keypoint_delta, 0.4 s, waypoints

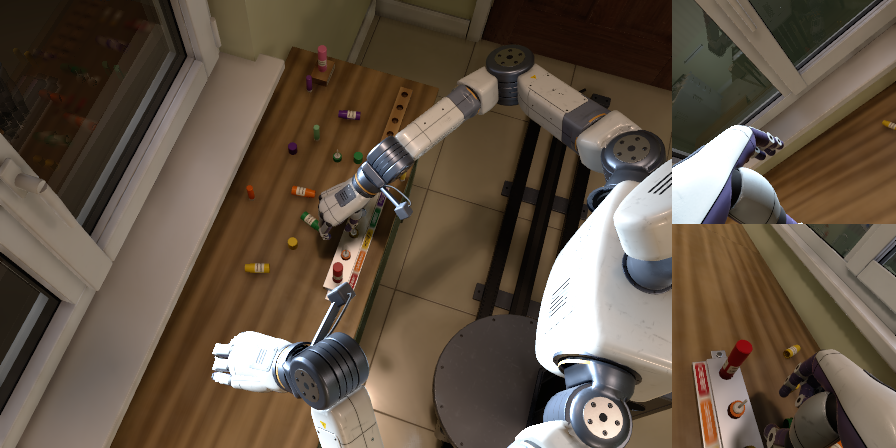R 11 1308 559, -7 99 -8, -90 -10 -42, 20, tips 15 21 124, 16 69 125, 6 44 73, -10 40 65, -21 39 59. L -97 972 204, 0 100 0, 94 0 -33, 96, tips 15 12 123, 21 -106 124, 4 -106 125, -13 -107 122, -28 -104 102. Base. Camera 2144, 1 92 40, 100 -1 0

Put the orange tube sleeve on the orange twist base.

R496502532445493554459489521t500500500i499503501m500500501r500500500l500500500 L500500500 B500500500
